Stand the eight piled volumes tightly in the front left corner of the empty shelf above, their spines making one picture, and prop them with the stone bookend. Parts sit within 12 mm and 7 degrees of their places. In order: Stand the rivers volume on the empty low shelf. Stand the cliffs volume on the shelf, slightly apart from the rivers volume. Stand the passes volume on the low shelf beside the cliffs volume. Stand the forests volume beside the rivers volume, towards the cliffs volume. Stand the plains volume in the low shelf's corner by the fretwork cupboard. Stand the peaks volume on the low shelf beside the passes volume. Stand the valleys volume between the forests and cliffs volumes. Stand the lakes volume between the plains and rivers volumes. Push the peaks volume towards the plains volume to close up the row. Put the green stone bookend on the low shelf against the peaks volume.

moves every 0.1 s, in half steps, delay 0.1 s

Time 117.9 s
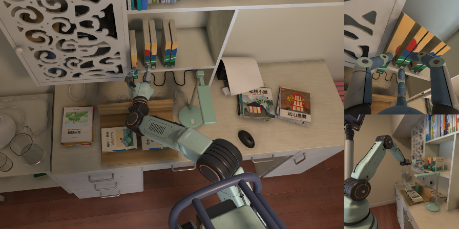C564 R492755426503514599600500497044t500470647i526515646m474515646e549707316

R498500538
R496502537
R496500533
R496500528
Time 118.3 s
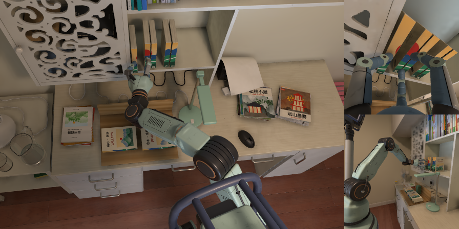C564 R491755434503514599600500497044t500470646i526515646m474515646e548710320

R498500516
hold
Rt500499500
hold
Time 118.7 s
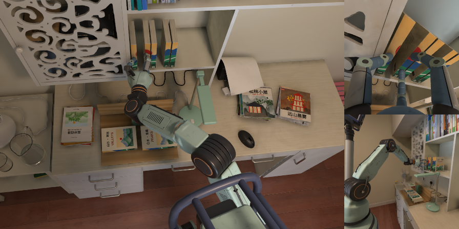C564 R491755436503513599600500497044t500470647i526515646m474515646e547711321

hold
hold
R501500487
R503500469
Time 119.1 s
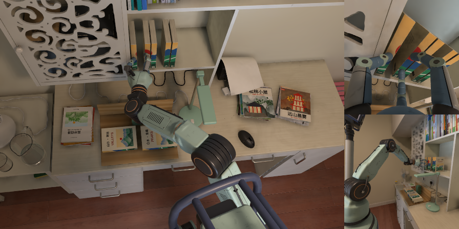C564 R491755436503513599600500497045t500469647i526515646m474515646e547711320

R506500445
R510504424
R511522416501498492500
R513542415500494483500
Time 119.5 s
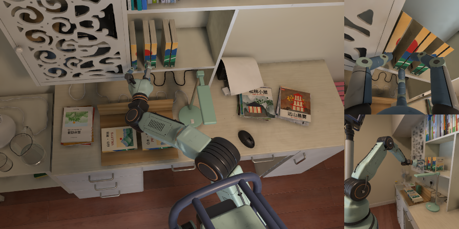C564 R492756423502513599600499498045t500469647i526515646m474515646e550705314

R515556420499492480500
R518564424502492479500
R521568429502492479500
R525570430502492477500
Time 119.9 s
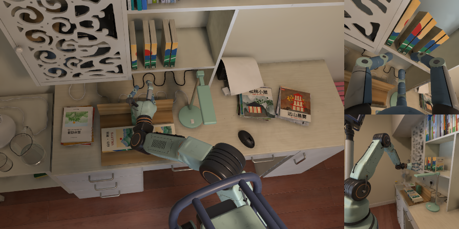C564 R496768406498512599599485504045t500469647i526515646m474515646e550702310

R528572432501492475500
R529572434500490472500
R531572437502488473500
R533574436502490473500
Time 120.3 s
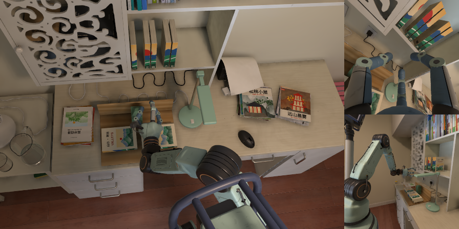C564 R501784391492512599594466511045t500469647i526515646m474515646e547704309

R531574437502490473500
R528574438502490473500
R525578441502490473500
R520580443502490473500
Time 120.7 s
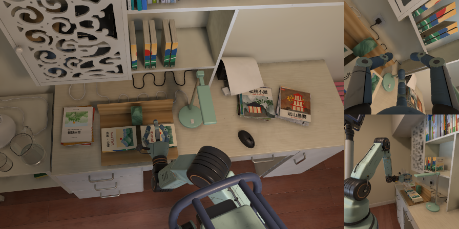C564 R507798379487512598585450517045t500469647i526515646m474515646e541708310

R514582446502490473500
R514588447502490473500
R514590452501490475500
R516588457501490475500
